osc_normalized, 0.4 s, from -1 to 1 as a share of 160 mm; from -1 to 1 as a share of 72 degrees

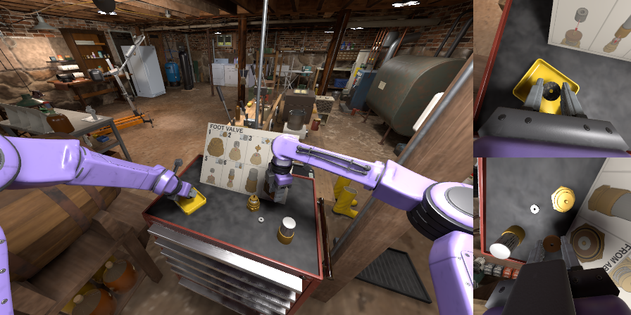R 557 -123 105, 0 0 -100, 96 27 0, 35. L 589 227 59, 52 -14 -84, -27 -96 0, 36. Base. Camera 138 4 566, 82 4 -57, 5 -100 0

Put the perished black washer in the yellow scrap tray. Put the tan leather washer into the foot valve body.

[0.000, 0.000, 0.000, 0.000, 0.000, 0.000, 0.46, 0.000, 0.002, -0.096, 0.000, 0.000, 0.000, 1.00, 0.000, 0.000, 0.000]
